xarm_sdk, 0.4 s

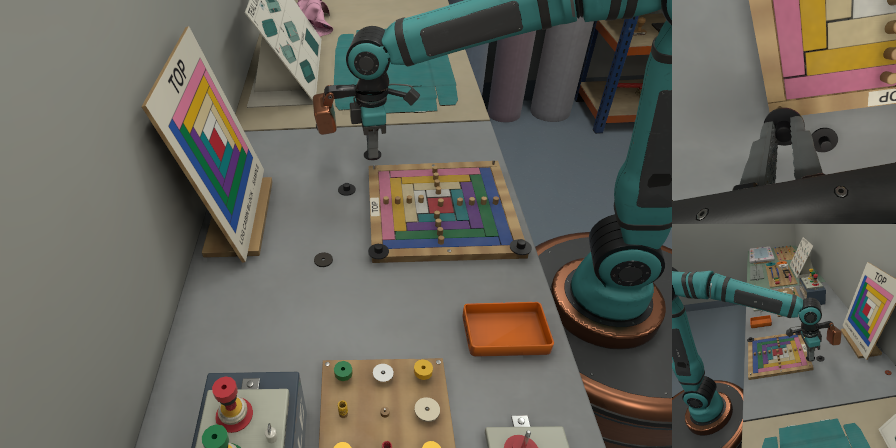R 634 -104 73, 0 1 -100, -11 99 1, 15. Camera 638 907 767, 7 -74 -67, -100 -3 -6
arm.set_servo_cartesian([633.5, -104.4, 72.7, 179.5, 0.1, -174.0])
arm.set_gripper_position(115)

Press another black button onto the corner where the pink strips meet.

arm.set_servo_cartesian([630.2, -109.8, 53.3, 179.9, -0.1, -175.2])
arm.set_gripper_position(0)
